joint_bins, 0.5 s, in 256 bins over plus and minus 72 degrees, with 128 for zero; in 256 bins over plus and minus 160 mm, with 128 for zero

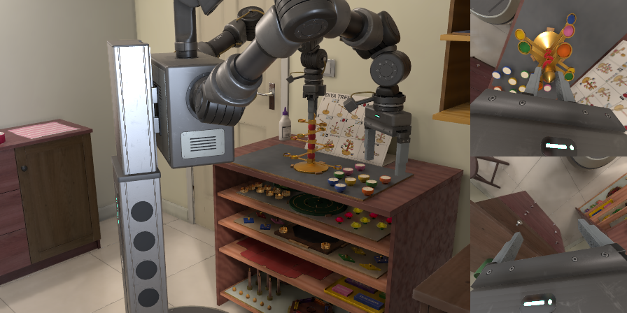R joints -12 128 11 118 -67 30 132, 381 -495 271, 0 0 -100, 0 100 0, 110. L joints 119 26 -119 93 -73 25 113, 565 241 214, 0 0 -100, 65 76 0, 30. Torso joints 630. Base. Camera -263 -1435 619, 29 91 -29, 95 -30 -2

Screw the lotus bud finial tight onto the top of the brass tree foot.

128 128 128 128 128 128 128 255 128 128 129 128 127 128 200 43 129 128 128 128
